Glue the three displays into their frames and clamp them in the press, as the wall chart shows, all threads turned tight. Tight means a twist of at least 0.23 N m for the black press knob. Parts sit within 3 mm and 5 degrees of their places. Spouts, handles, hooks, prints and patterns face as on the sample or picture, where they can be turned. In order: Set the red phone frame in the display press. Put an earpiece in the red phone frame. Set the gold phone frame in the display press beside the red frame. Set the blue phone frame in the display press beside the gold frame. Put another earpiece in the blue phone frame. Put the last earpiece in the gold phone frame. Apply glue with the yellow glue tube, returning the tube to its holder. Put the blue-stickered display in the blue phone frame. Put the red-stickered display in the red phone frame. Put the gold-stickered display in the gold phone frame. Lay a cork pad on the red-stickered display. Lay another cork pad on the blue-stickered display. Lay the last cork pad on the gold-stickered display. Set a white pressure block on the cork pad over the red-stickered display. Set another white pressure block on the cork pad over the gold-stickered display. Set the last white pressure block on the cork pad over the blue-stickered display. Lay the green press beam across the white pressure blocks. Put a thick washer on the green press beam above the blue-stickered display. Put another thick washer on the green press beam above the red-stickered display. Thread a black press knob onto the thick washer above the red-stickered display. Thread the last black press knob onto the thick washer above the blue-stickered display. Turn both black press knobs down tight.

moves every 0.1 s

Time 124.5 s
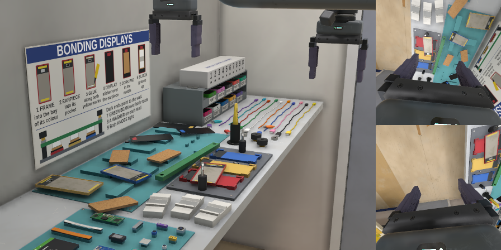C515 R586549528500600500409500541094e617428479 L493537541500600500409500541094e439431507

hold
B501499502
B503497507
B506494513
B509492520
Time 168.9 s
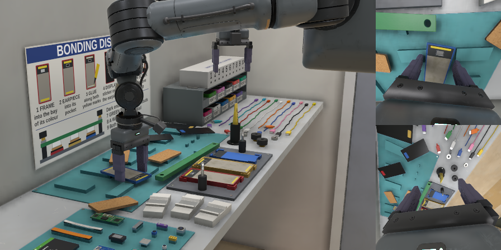C515 R536562638500600500598500518094e597469671 L464617548500600500440500420074e476516483

hold
hold
L500501500500500500484
hold
hold
hold
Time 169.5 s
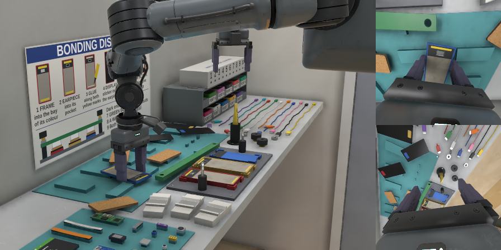C515 R536562638500600500598500519094e597469671 L464617548500600500440500420061e476516483

L500501499500500500494
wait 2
L500496500
L502491500500501500500
L506485504500508500500
L512481508500516500500
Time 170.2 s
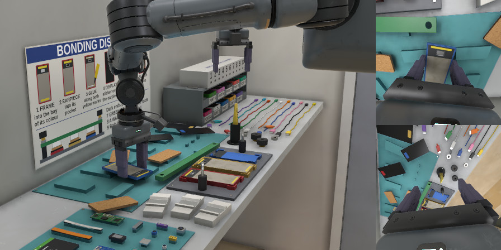C515 R536562638500600500598500519094e597469671 L465614548500600500438500421061e476514482

L522482515500528500500e499486510
L531486519500538500500e499485518
L535490522499543500500
L537493523499546500500
L537495524500547500500
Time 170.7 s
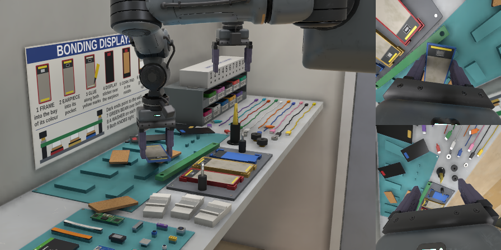C515 R536562638500600500598500518094e597469671 L480606558500600500403500476061e476508493

L536497524500547500500e505490529
L537499523500546499500e506490533
L537500524500546499500
L537501523500547500500
L537501524501547500500
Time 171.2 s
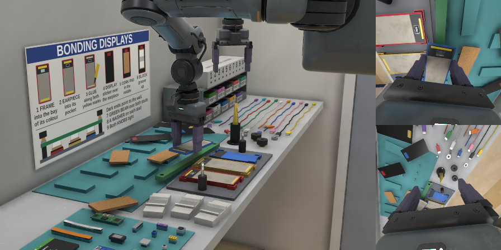C515 R536562638500600500598500518094e598470671 L502606572500600500427500569061e480504511

L537503524500547500500
L537505523500547500500e518492538
L537506523500546500500
L534507523501544500500
L531510519501539500500
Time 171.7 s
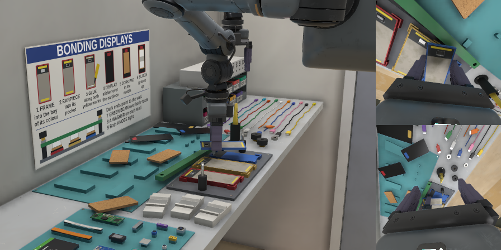C515 R536563638500600500598500519094e597469671 L523609585500600500508500600061e491501531

L524510515500531500500
L515509510500520500500
L508507505500510500500
L503505501500504500500
hold
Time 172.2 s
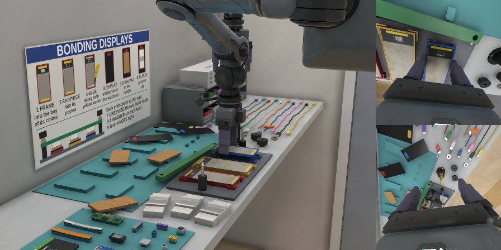C515 R536562638500600500598500519094e597469671 L531613590500600500541500591061e497503539

L501500500500501500500
L500500500
hold
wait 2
L501501500
L502502501e500506500
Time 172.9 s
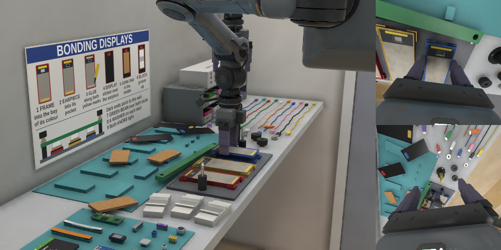C515 R536562638500600500598500519094e597469671 L531613590500600500542500591061e497503539

L501504501e498511497
L500505500e498511497
L500505499
L499505500
L499505500
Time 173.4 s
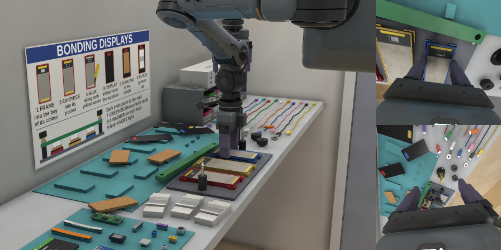C515 R536562638500600500598500519094e597469671 L531616590500600500542500591061e497507538

L500503500500500500510
L499502500500500500507
hold
L500501500
hold
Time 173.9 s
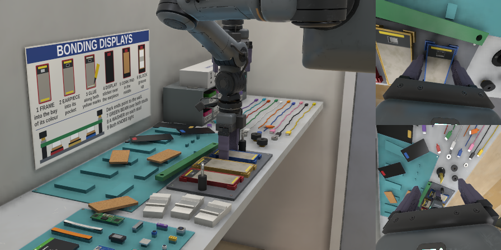C515 R536562638500600500598500519094e597469671 L531617590500600500542500591071e497508538

hold
hold
hold
hold
R502502502498500500460 L500495500
R505506506496500499460 L499490499
